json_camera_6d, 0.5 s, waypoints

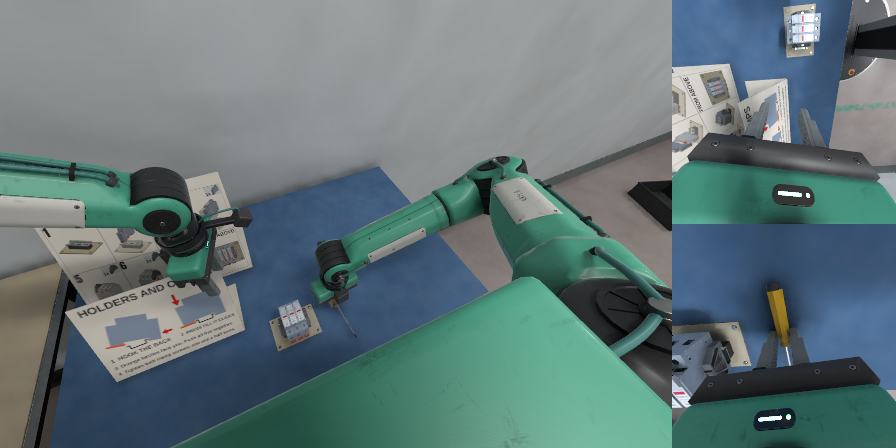R -4 213 740, 0 64 77, 86 -39 32, 19. L -234 104 512, 0 64 77, 16 76 -63, 44. Base. Camera 724, 0 -64 -77
{"right": {"position": [-0.004, 0.213, 0.740], "rotation": [-0.506, -0.664, 0.550, 0.863, -0.391, 0.321], "gripper": 0.019}, "left": {"position": [-0.234, 0.104, 0.512], "rotation": [0.987, -0.123, 0.104, 0.161, 0.758, -0.632], "gripper": 0.044}, "base": [0.000, 0.000, 0.000]}

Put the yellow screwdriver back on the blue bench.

{"right": {"position": [-0.004, 0.207, 0.734], "rotation": [-0.506, -0.664, 0.550, 0.862, -0.391, 0.322], "gripper": 0.045}, "left": {"position": [-0.233, 0.104, 0.512], "rotation": [0.987, -0.123, 0.104, 0.161, 0.758, -0.632], "gripper": 0.044}, "base": [0.000, -0.001, 0.000]}
